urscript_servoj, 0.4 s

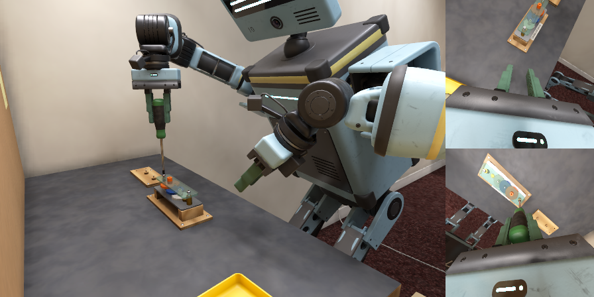R joints 147 19 -99 89 -66 91 4, 509 -62 224, 1 0 -100, 89 -45 1, 29. L joints 98 80 -64 139 -87 54 -3, 409 209 126, 32 -58 -75, -87 -49 1, 30. Torso joints 362. Base. Camera 658 641 322, -41 -88 -25, -91 42 -2
servoj([2.5606, 0.3403, -1.7238, 1.5468, -1.1484, 1.5854, 0.0752]) # right
rq_move(188) # right
servoj([1.7116, 1.3938, -1.1223, 2.4263, -1.5247, 0.9386, -0.0518]) # left
rq_move(186) # left
set_torso([0.362])
set_base([0.000, 0.000, 0.0000])

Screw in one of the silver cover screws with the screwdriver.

servoj([2.6487, 0.3205, -1.8515, 1.5415, -1.0560, 1.5040, 0.8845]) # right
rq_move(254) # right
servoj([1.7155, 1.3937, -1.1191, 2.4264, -1.5207, 0.9419, -0.0511]) # left
set_torso([0.360])
set_base([0.000, 0.000, -0.0001])
